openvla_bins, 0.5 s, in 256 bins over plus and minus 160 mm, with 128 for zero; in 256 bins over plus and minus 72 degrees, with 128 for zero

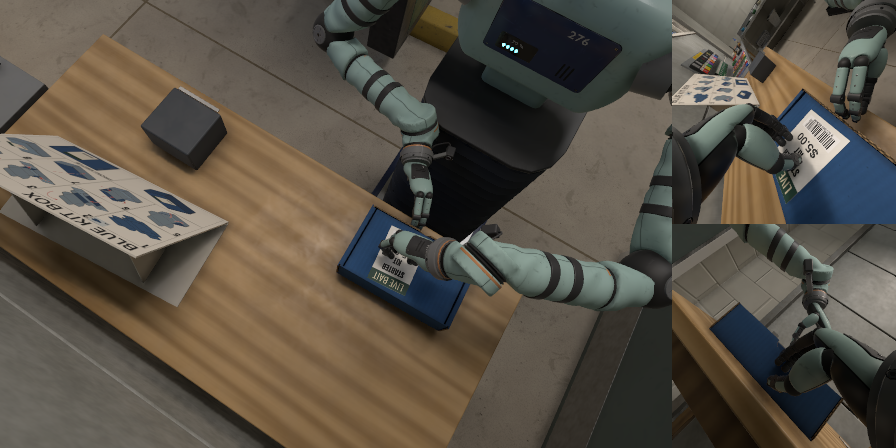R 161 -4 884, -10 92 38, -3 38 -92, 16, tips 13 25 105, 17 54 105, 3 53 105. L 120 57 798, -6 34 94, 86 49 -12, 20, tips 13 -22 104, 18 -54 105, 4 -56 105. Base. Camera 1732, 4 -30 -95

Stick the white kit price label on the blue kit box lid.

128 128 128 128 128 128 52 128 128 128 128 128 128 128 128 128 113 153 123 128 128 128 31 128 124 127 128 131 128 128 129 128 128 128 128
